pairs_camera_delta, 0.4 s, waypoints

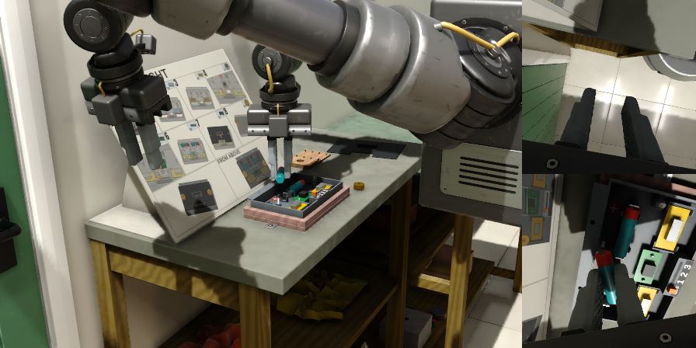R 36 -6 1205, 3 93 36, 100 0 -10, 13. L -162 -23 924, 16 82 55, 85 17 -51, 27. Base. Camera 486, -3 -94 -35

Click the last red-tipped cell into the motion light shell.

R: position x=-5 y=+13 z=-21 rotation rx=+0.6 ry=+23.7 rz=+9.0 grip=-6 | L: position x=+0 y=+0 z=+0 rotation rx=+0.0 ry=+0.0 rz=+0.0 | base forward=+0 left=+0 turn_left=+0.0
